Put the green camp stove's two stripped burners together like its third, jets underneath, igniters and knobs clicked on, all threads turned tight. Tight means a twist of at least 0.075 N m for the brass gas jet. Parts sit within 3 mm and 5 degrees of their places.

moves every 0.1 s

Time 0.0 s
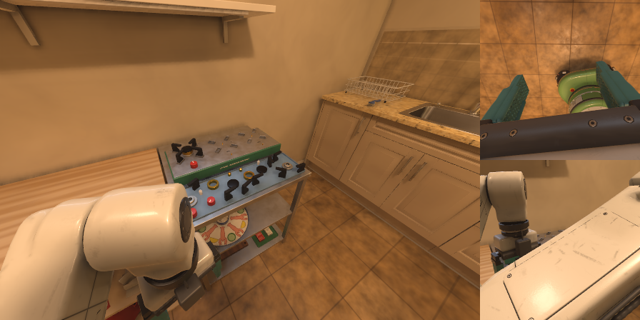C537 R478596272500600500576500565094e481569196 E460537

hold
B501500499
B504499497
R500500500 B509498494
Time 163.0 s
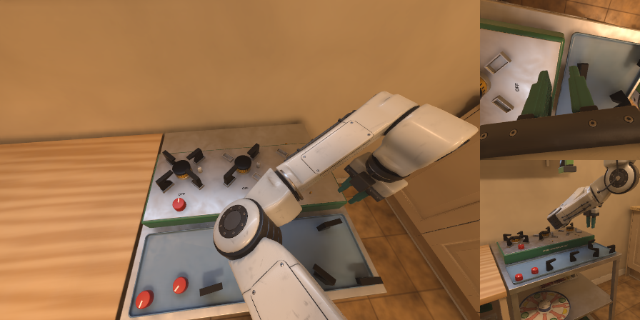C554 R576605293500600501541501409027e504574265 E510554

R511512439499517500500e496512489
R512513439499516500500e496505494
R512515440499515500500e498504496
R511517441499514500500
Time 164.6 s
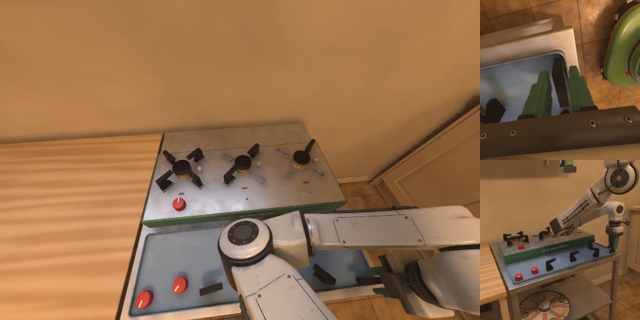C554 R585626248500600500507500400027e504583258 E510554

R500511500
hold
hold
hold
R500500500500500500473
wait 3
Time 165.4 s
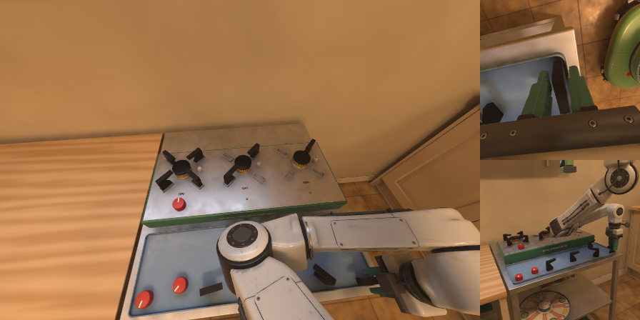C554 R585628248500600500507500400027e504584257 E510554

hold
hold
hold
hold
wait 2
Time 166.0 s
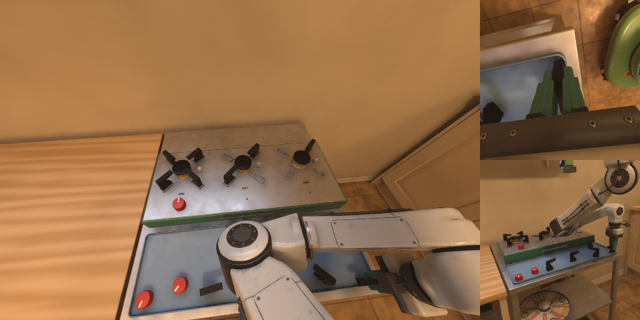C554 R585628248500600500507500400014e504584257 E510554

R499492503
R498483508500501500500
R495476523500505500500
R492475538501510500500
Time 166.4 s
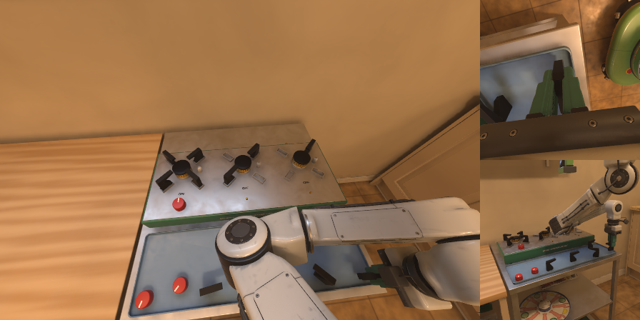C554 R584622252500600500504500400014e503580260 E510554

R489475548501514500500
R488476553500516500500e489478508
R488478555500518500500e492482506
R488480555501519500500e496488505
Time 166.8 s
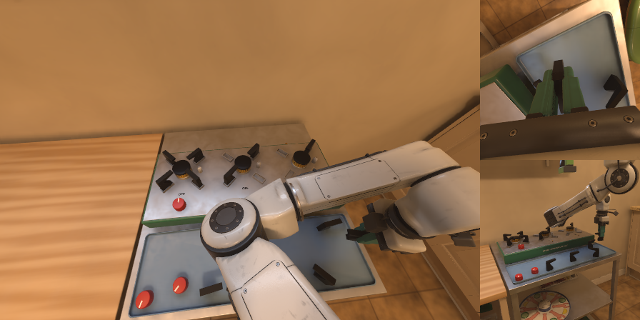C554 R579612274500600499481499402014e498570264 E510554

R487481556501520500500e498487507
R487482557500520500500e503491507
R487484557500520500500e504487509
R488487556501519500500e505484511
